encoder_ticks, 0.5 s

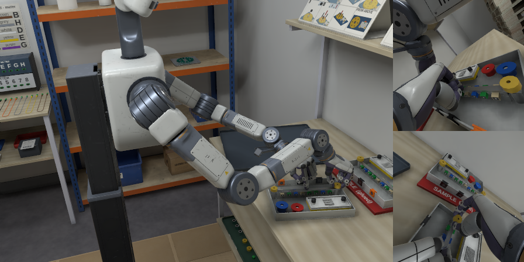R joints 37 14 -26 75 8 -71 31, 684 -196 50, 0 0 -100, 99 -15 0, 15, tips 14 32 124, 24 59 125, 8 64 126, -10 43 56, -22 42 51. L joints 49 7 -73 63 100 -19 -55, 581 -173 45, 19 -49 -85, -31 80 -52, 0, tips 21 -44 81, 18 -46 124, 6 -43 75, -10 -40 66, -22 -38 60. Torso joints 765. Base. Camera -9 -1138 814, 19 88 -44, 97 -23 -6
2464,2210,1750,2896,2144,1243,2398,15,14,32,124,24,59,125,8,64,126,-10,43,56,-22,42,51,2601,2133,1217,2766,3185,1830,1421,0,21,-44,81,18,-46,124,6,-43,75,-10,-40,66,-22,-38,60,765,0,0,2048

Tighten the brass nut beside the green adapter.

2468,2195,1754,2885,2108,1228,2444,0,20,51,118,22,52,122,6,48,119,-10,44,55,-21,42,51,2594,2126,1218,2745,3188,1822,1403,0,21,-44,81,20,-35,119,6,-43,75,-10,-40,66,-22,-38,60,764,0,0,2048
